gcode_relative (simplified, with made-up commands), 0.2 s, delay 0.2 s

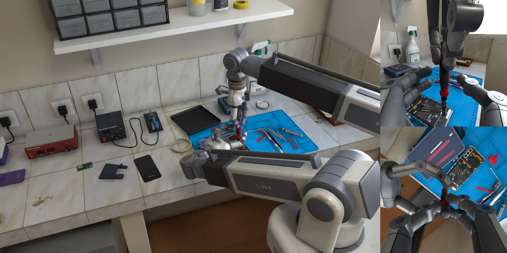R 570 180 173, -4 -3 -100, 71 -71 0, 6, tips 0 -13 145, 12 12 146, -12 9 146. L 569 185 134, 50 -86 0, -86 -50 0, 40, tips 0 30 146, 12 -26 146, -12 -27 147. Camera -360 583 896, 79 -19 -59, -28 -96 -7

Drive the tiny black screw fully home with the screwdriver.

T1 G91 G1 X0.0 Y0.0 Z0.0 A0.0 B0.0 C0.0 S0.0
T2 G91 G1 X-2.3 Y3.8 Z-0.3 A0.0 B0.0 C0.0 S54.3
T2 M100 (thumb) 0.0 8.3 -0.7
T2 M100 (index) 0.0 -8.5 -0.1
T2 M100 (middle) 0.0 -7.7 -0.3
